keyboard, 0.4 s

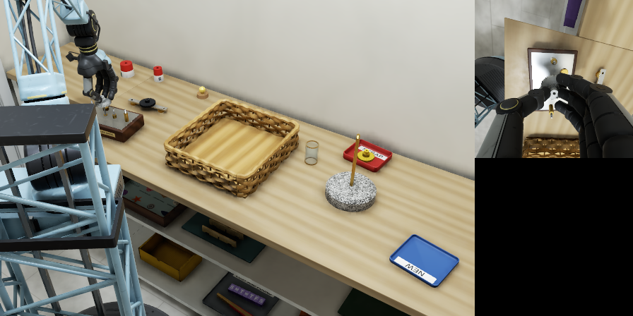R -502 949 1642, 4 100 7, 44 -8 89, 11, tips 0 -17 175, 30 13 177, 0 17 178, -30 13 176. Base. Camera 1887, -1 60 80, 100 2 0

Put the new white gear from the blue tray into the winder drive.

> f9 w1 x11
